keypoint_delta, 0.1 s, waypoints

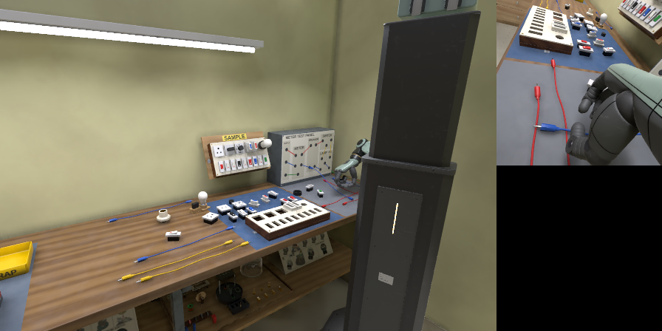R 524 502 1375, 0 95 -30, -99 -4 -12, 9, tips 22 36 128, 24 76 131, 8 52 89, -13 48 80. Base. Camera 551, 0 26 96, 100 0 0

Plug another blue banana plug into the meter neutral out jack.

R504522487519492484512492475t500499500i500501500m500500499r500501500 B500500500
